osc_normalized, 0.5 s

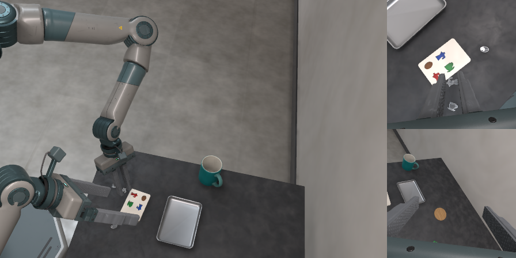R 647 -126 499, 62 50 -60, 78 -48 40, 128. L 528 156 71, 33 -16 -93, -45 -89 0, 23. Camera 889 -608 1445, -13 63 -77, 93 35 13

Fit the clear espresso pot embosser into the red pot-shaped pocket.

[0.000, 0.002, 0.000, 0.000, 0.000, 0.000, -1.00, 0.056, 0.157, -0.012, -0.056, -0.039, -0.791, 1.00]
